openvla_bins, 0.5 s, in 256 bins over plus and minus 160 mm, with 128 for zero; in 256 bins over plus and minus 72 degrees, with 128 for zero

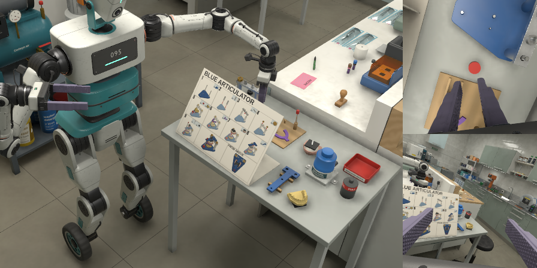R -373 -118 1624, 99 2 16, 13 45 -88, 128. L 258 -140 2169, -5 76 64, 30 -60 74, 28. Base. Camera 2218, 5 -77 -64

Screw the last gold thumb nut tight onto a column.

128 128 128 128 128 128 255 145 163 110 131 72 82 56 128 128 128
